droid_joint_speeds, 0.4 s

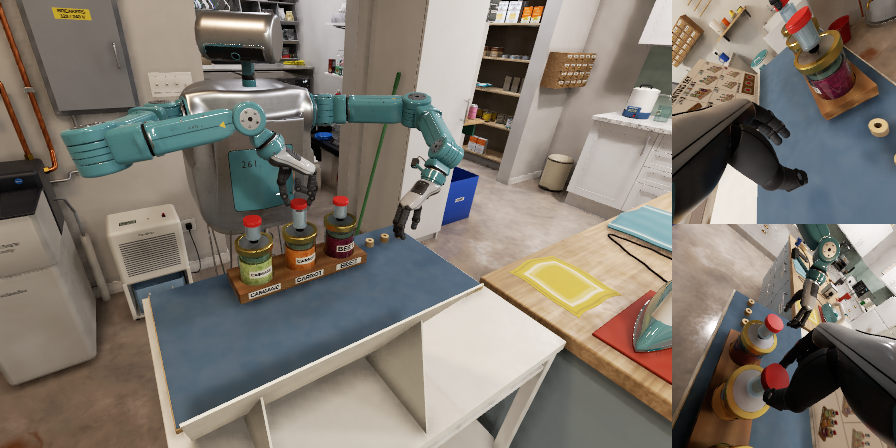R joints 98 33 -80 116 86 -64 19, 404 -11 1123, 0 0 -100, 39 92 0, 22, tips 15 20 124, 15 70 125, 6 45 64. L joints 104 57 -109 89 127 -54 -58, 503 261 1024, 0 -1 -100, -27 96 -1, 52, tips 15 -13 125, 22 -80 125, 4 -80 126. Torso joints 354. Base. Camera 1086 -331 1480, -74 46 -49, 51 86 4

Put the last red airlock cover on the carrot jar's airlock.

[-0.07, 0.00, -0.04, 0.01, -0.09, 0.04, 0.01, 0.93, 0.000, 0.000, 0.000, 0.000, 0.000, 0.000, 0.000, 0.000, 0.000, 0.00, 0.00, 0.00, 0.00, 0.00, 0.00, 0.00, 0.46, 0.000, 0.000, 0.000, 0.000, 0.000, 0.000, 0.000, 0.000, 0.000, 0.000, 0.000, 0.000, 0.000]
